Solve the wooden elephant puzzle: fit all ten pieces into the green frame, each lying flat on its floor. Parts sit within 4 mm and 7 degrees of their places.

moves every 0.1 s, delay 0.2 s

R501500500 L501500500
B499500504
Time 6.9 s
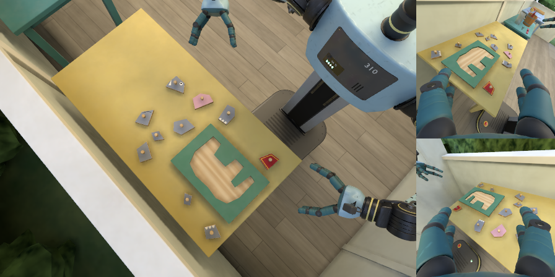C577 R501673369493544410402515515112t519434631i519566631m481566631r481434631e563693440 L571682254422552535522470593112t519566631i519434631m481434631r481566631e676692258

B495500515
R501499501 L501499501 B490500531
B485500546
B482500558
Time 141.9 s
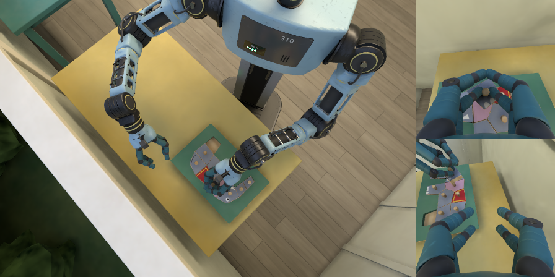C577 R454708281538570440416500446038t519473631i519527631m481527631r481473631e435685389 L499713262439568459445500583000t519506628i519495627m481489630r481512630e596710315

L502508567501524500500e523504509
L502513563501523500500
L502520556500521500500
L501525544500517500500
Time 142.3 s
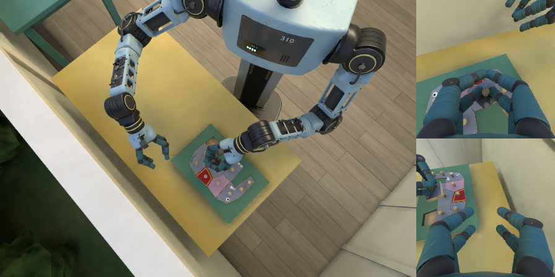C577 R454708281538570440416500446038t519473631i519527631m481527631r481473631e435685389 L499715286430568478471500596000t519506628i519495627m481489630r481512630e604711319

L501527530
L501523517501506500500
L502517509
L502510503
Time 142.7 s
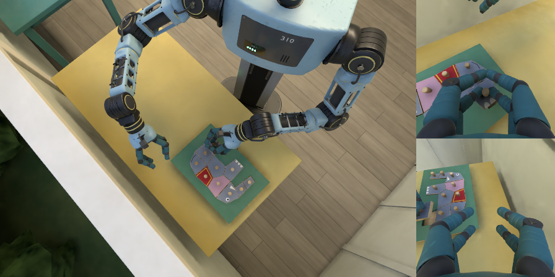C577 R454708281538570440416500446038t519473631i519527631m481527631r481473631e435685388 L499723298427568489485500599000t519506628i519495627m481489630r481512630e609712322

hold
hold
L501500501
hold
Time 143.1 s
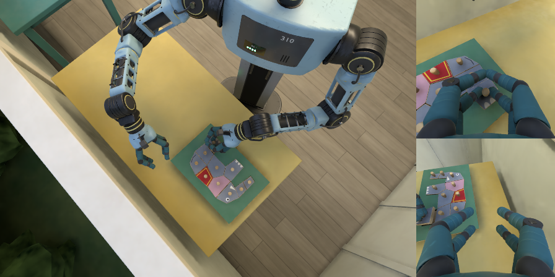C577 R454708281538570440416500446038t519473631i519527631m481527631r481473631e435685388 L499726298427568490486500599000t519506628i519495627m481489630r481512630e610712323

hold
L501501501
L501503501499499499500
L501505501
L501504501
L501503500
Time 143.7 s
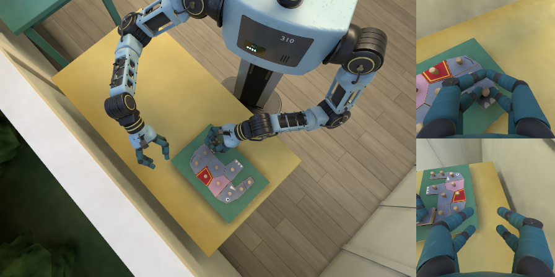C577 R454708281538570440416500446038t519473631i519527631m481527631r481473631e435685388 L499727298428568489485500599000t519506628i519495627m481489630r481512630e610713323

L500501499
L499501498
L498500498
L499502499
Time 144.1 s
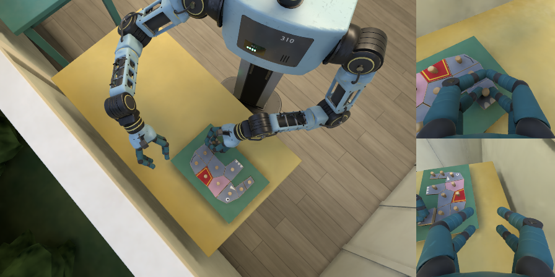C577 R454708281538570440416500446038t519473631i519527631m481527631r481473631e435685388 L499728298428569489485501599000t519506628i519495627m481489630r481512630e609713323

L500503500
L502504502
L503505503
L503505503
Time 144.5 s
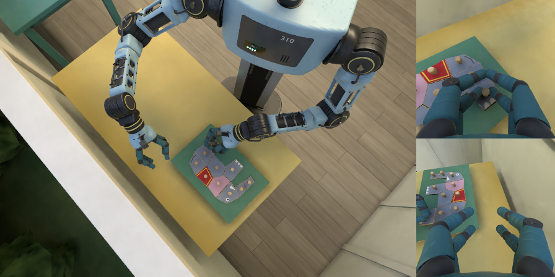C577 R454708281538570440416500446038t519473631i519527631m481527631r481473631e435685388 L498729298428569489485501599000t519506628i519495627m481489630r481512630e609713323

L502504502
hold
hold
hold
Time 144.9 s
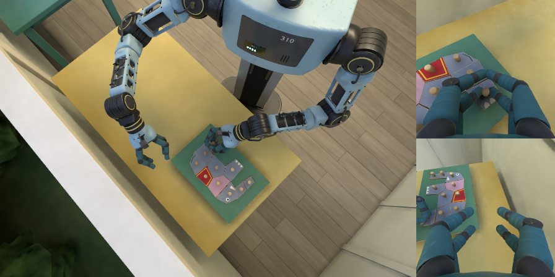C577 R454708281538570440416500446038t519473631i519527631m481527631r481473631e435685388 L499730298428569489485501599000t519506628i519495627m481489630r481512630e610713324

hold
L501500500t500494497i500511494m500519490r500481491
Lt500501500i500501499m500509496r500491496
Lt500509503i500490503m500497500r500502500
Lt500511503i500486504m500493501r500506501
Li500488503m500493501r500506501
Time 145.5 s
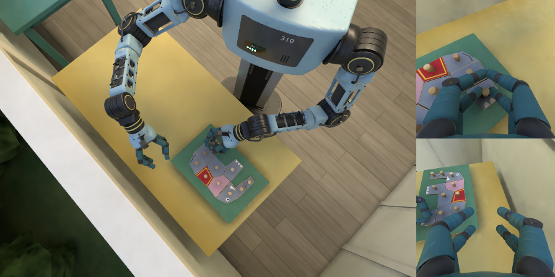C577 R454708281538570440416500446038t519473631i519527631m481527631r481473631e435685388 L499730298428569489485501599000t519509629i519493628m481487630r481513630e610713324

Lt500505501r500505501
Lm500498500r500502500
hold
L502497501
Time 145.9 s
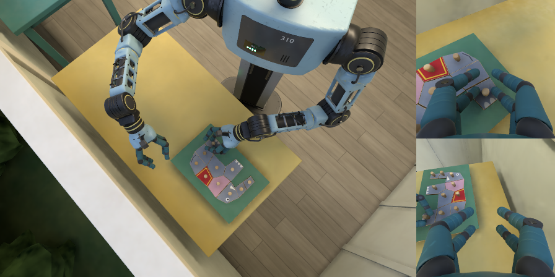C577 R454708281538570440416500446038t519473631i519527631m481527631r481473631e435685388 L499730298428569489485501599020t519518631i519482631m481481631r481519631e610713324

L502492501
L502485501t500512500i500488500m500488500r500512500
L501477500
L501472502t500510500
L501470507
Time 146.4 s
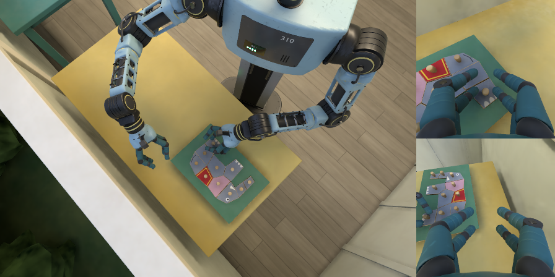C577 R454708281538570440416500446038t519473631i519527631m481527631r481473631e435685388 L499727298428569489485501599036t519527631i519474631m481474631r481526631e609713324

L503467516
L505462526500500499500
L506460534501500498500e485500499
L507461538
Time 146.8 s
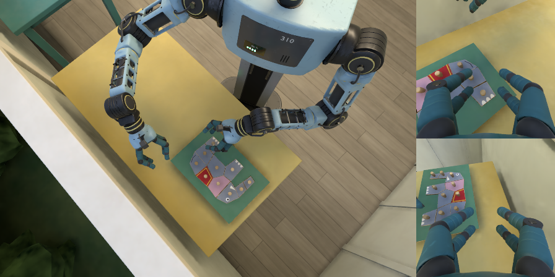C577 R454708281538570440416500446038t519473631i519527631m481527631r481473631e435685388 L500717302428569489485501599045t519530631i519470631m481470631r481530631e606713323

L506467534501500498500
L506475528
L504484519
L503491511
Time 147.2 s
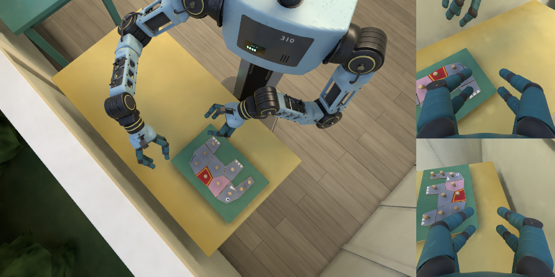C577 R454708281538570440416500446038t519473631i519527631m481527631r481473631e435685388 L502706313430570489485500599045t519530631i519470631m481470631r481530631e601713323

hold
hold
L501499501
hold
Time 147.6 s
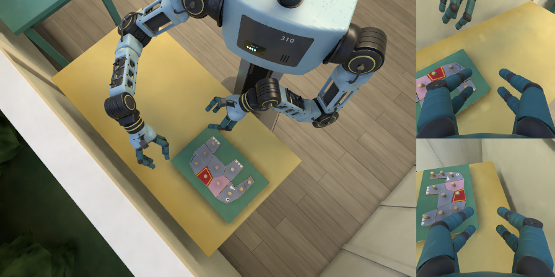C577 R454708281538570440416500446038t519473631i519527631m481527631r481473631e435685388 L502704315430571489485500599045t519530631i519470631m481470631r481530631e600713324

hold
hold
hold
hold
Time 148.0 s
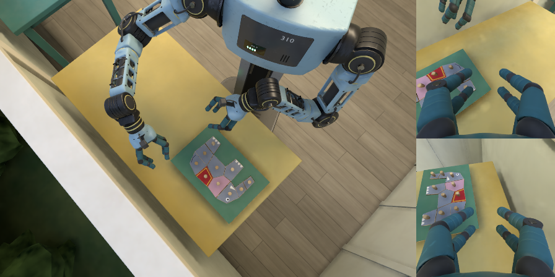C577 R454708281538570440416500446038t519473631i519527631m481527631r481473631e435685388 L502704316430571489485500599045t519530631i519470631m481470631r481530631e600713324

hold
hold
hold
hold
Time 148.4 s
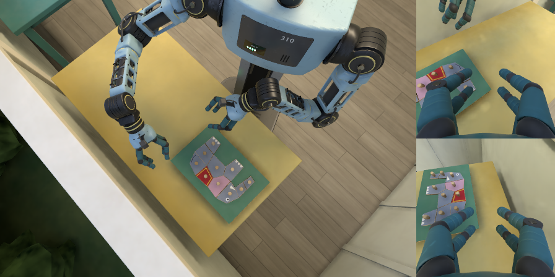C577 R454708281538570440416500446038t519473631i519527631m481527631r481473631e435685388 L502704316430571489485500599045t519530631i519470631m481470631r481530631e600713324

done
